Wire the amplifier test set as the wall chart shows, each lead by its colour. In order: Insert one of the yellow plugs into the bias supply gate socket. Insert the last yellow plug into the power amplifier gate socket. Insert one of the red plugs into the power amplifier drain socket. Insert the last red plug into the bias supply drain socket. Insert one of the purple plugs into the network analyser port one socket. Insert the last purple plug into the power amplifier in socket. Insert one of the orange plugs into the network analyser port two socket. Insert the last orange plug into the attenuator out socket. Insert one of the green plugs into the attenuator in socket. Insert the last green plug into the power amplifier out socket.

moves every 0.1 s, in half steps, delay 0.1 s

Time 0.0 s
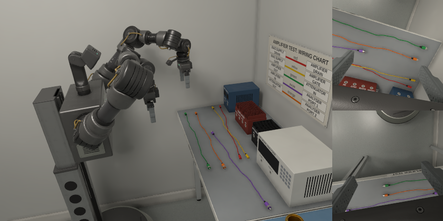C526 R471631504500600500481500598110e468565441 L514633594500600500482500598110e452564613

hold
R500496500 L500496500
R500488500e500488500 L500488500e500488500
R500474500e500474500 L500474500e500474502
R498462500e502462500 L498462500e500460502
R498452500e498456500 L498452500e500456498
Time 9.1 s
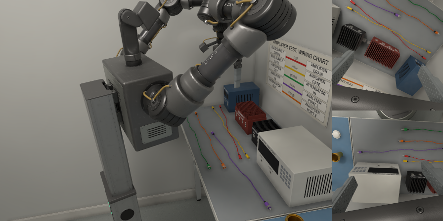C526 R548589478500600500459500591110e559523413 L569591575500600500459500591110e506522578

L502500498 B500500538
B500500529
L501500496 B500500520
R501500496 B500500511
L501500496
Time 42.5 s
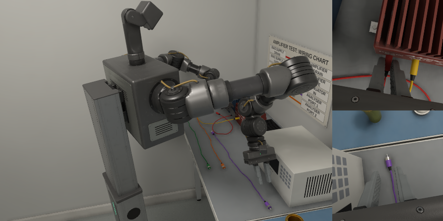C526 R577683441510588454402500480026e596576443 L586695603546589505511500401011e504606623

L523500504502498498500
L527500505
R506502501500500502500 L532500507
R506504501 L506504501500500498500
R507504503500500500500 L505502503
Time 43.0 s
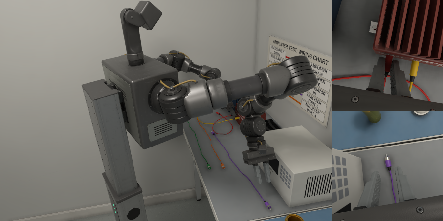C526 R577682441509588454402500480026e596576442 L586695603544590505511500401011e505606621

hold
hold
hold
hold
L500498502501498496500
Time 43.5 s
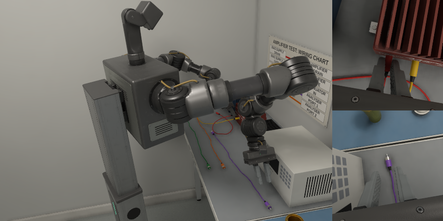C526 R577683441510588454402500480026e596577442 L586695603545589505511500401011e505606622

L496498503
L494498501
R498498500 L494498501500500498500
R498498500
hold
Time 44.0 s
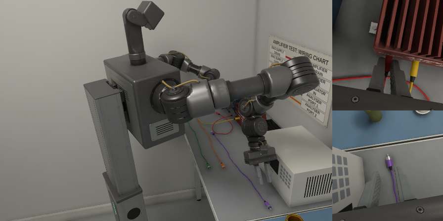C526 R578683441509588454402500480026e596576442 L586695603547588505511500401011e503606623

hold
L498498500
hold
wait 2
L500500500
hold
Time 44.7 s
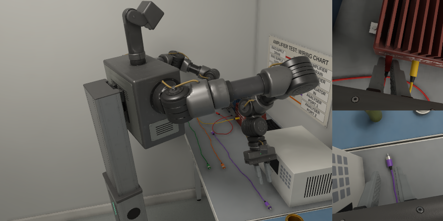C526 R578683442510588454402500480026e596576443 L586695603547588505511500401011e503606623

hold
hold
L498500500500500500515
hold
hold
hold
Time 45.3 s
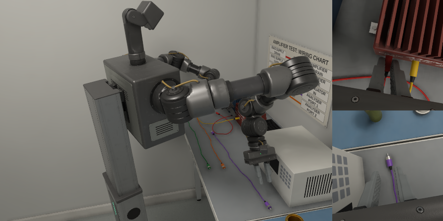C526 R578683442510588454402500480026e596576443 L586695603547588505512500401013e503606623

hold
hold
L498494500500500500503
L486474500500496500500
L474456504500486500500
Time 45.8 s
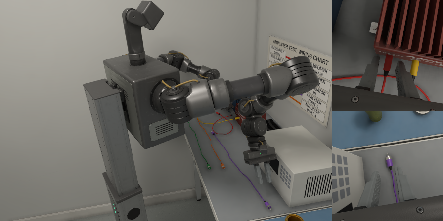C526 R578683442510588454402500480026e596576443 L586694603546588506512500401029e503606623

L468456516500464500500
L468472524500442500500
L475490533500426500500
L480502536500420500500
L482508540500418502500
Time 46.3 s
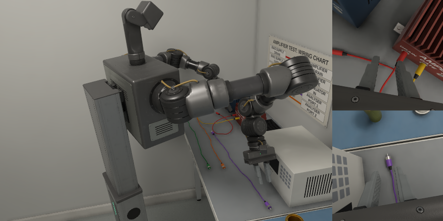C526 R577683442510588454402500480026e596576443 L579687609540588524553499415029e502603625

L482508540502418502500
L482508538502418502500e555494442
L480508536500418500500e560472437
L478504538500418500500e558466435
L476504537502420502500e551476430
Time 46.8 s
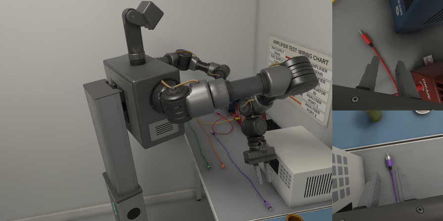C526 R577683442510588454402500480026e596576443 L574689618514588544596500471029e514602612

L477504532502426502500e545486429
L480508526500438500500e535504441
L483514519500454500500
L488518512500470500500
L493514507500484500500
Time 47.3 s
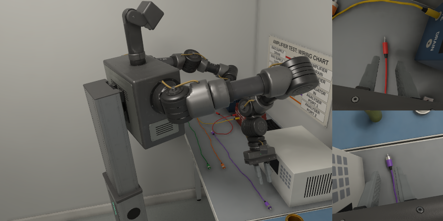C526 R578683442510588454402500480026e596577443 L569692625488588545597500525029e524601598

hold
hold
L498502500
L496518511
L492534526
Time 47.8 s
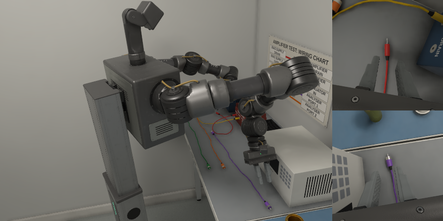C526 R577683442510588454402500480026e596576443 L568693626487588545596500529029e525604595

L488548535
L490550534
L494544521
L497530509
L500516500502500500500
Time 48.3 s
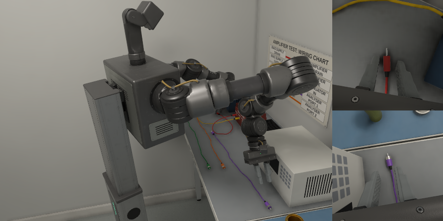C526 R577683442510588454402500480026e596576443 L566704633486588545596500529029e524613593

L500508500502500500471
hold
hold
hold
L502498500
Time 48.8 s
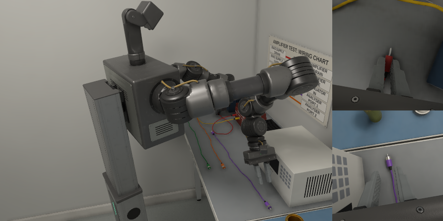C526 R577683442510588454402500480026e596576443 L566706633486588546596500529011e524615591

L505476491498506500500
L506444479499514504500
L512408463499526506500
L514388449498538511500
L516376442498548514500e501382518
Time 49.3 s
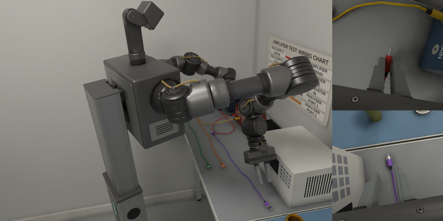C526 R578683442510588454402500480026e596576443 L568693628490588546599503516011e523605598

L518376440499554516500e507370495
L518376440501556516500e505370483
L518372442503558518500e499370472
L519370454505562517500e491376471
L519370470507564517500e480386479
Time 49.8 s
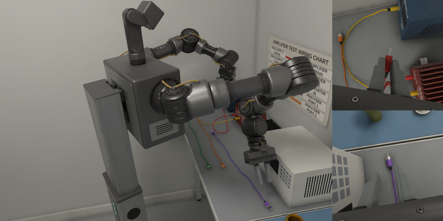C526 R578683442509588454402500480026e596577443 L573661613502587550593517468011e524573598

L518378499509562515500e467402498
L517390528509560515500
L508428556510558512500
L498468573512556510500e446474564
L481518580514560510500e441510591
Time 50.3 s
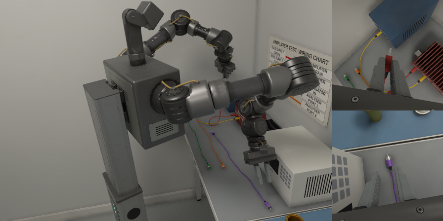C526 R577683441510588454402500480026e596576442 L576635617518584552561532427011e515550599

L468560574514562508500e433552615
L460596564513558506500e430590622
L461612555513552504500e430606610
L469624546513544502500e441606583
L482628536510536500500e450614563
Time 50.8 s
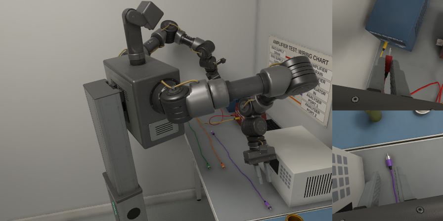C526 R577683442510588454402500480026e596576442 L568655634538580547518544412011e499564625

L498632527506522501500e476614535
L512630522502512500500
L523620516e509598494
L528604511e516590485
L530574507
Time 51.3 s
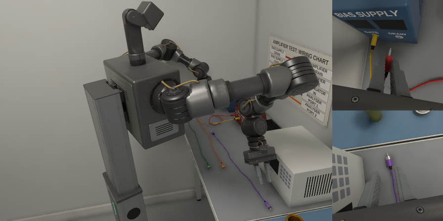C526 R578683442510588454402500480026e596576442 L570687641544578544505547412011e493591633

L529542503
L520518499
hold
hold
hold
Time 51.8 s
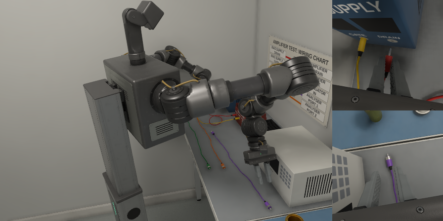C526 R578683442510588454402500480026e596577443 L574695642545578544505547412011e497600629

L500500500
L502500500
L506500499
L510500500
R500500500 L510500500
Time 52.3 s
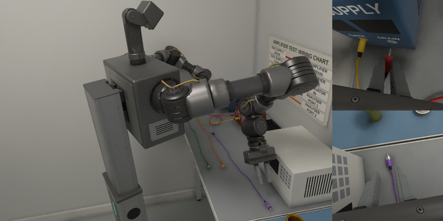C526 R577683442510588454402500480026e596577443 L575695642545578544505547412011e497600629

L510500500
L510500500
L510498500
L510498500
L512498500
